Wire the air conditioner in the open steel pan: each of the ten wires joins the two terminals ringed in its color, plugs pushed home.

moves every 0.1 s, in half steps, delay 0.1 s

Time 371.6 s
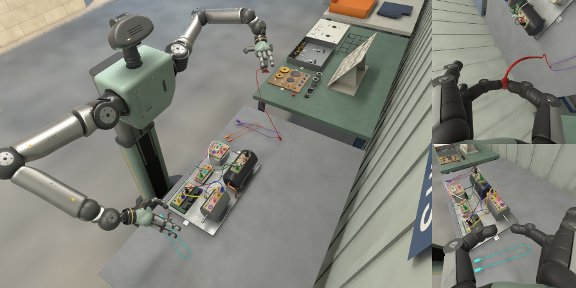C550 R439750381578550537544498410021t500480629i523602629m500518630r477601630e326665380 L551698543510553416501584554006t500514628i523422645m500490631r477422646e470669628

L498442500486492509500r500500499e498516504
L500468502492494504500r500499499
hold
L498498500498500500500t500490495i500501500m500516490r500501500
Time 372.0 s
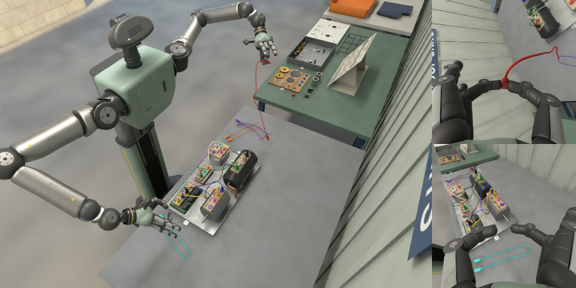C550 R439750381578550537544498410021t500480629i523602629m500518630r477601630e326665380 L552688543513547413493588547006t500514628i523422645m500490631r477422645e468672629

Lt500494497i500502501m500510494r500502501
Li500501500
hold
Li500499500r500499500
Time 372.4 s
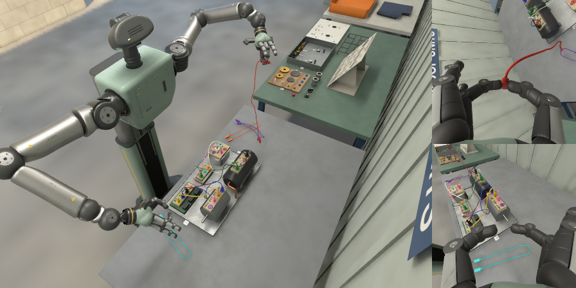C550 R439750381578550537544498410021t500480629i523602629m500518630r477601630e326665380 L552688542512547412493589546006t500514629i523424645m500490631r477424646e469672629

hold
hold
hold
hold
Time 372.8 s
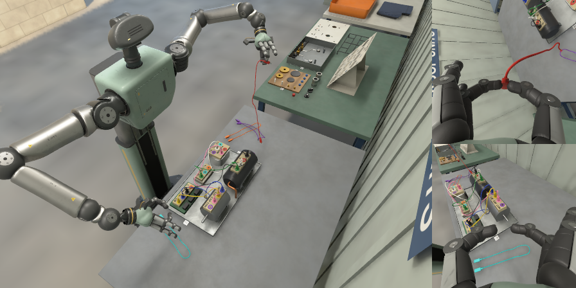C550 R439750381578550537544498410021t500480629i523602629m500518630r477601630e326665380 L552688542512547412493589546006t500514629i523422645m500490631r477422646e469672629

hold
hold
hold
hold
